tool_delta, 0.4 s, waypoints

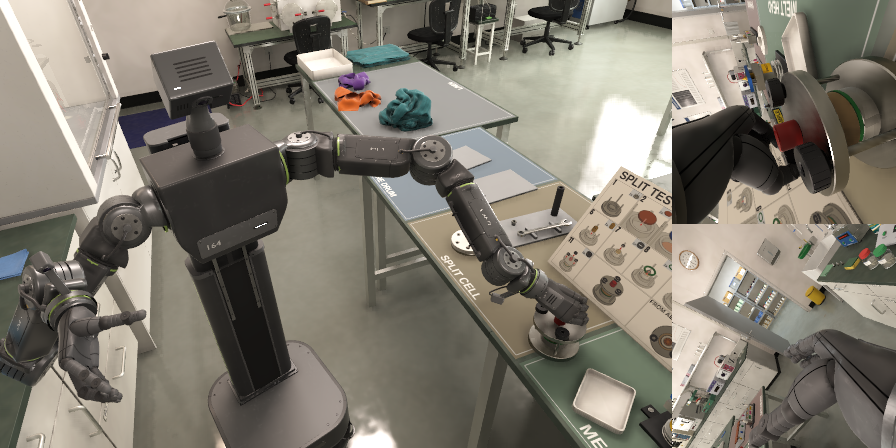R -311 443 348, 98 -4 -18, -16 27 -95, 81, tips 13 -10 103, 18 89 104, 3 90 105, -11 90 102, -24 88 86. L 462 764 639, 77 57 29, -36 0 93, 7, tips 14 -28 103, 12 -58 105, 5 -37 56, -8 -33 51, -17 -33 46. Base. Camera 852, -5 60 80, 100 8 0

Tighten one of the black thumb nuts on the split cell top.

R500501500500500500500 L501499499515500511493t503465481i509542474m500500498r499499497l500499498 B500500500
